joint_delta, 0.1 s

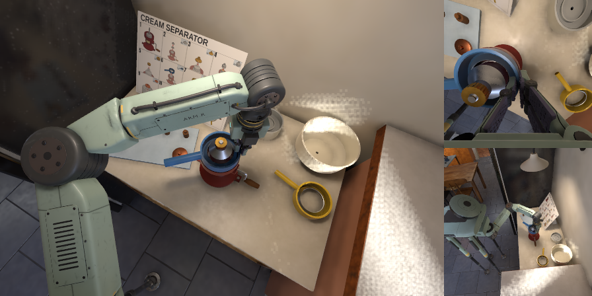R joints -57 110 80 94 -111 -100 99, 726 64 173, -2 2 -100, 66 -75 -3, 5. Torso joints 568. Base. Camera 473 -26 690, 38 23 -90, 58 -81 4

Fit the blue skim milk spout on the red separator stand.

R500500500500500500500515 B500500500
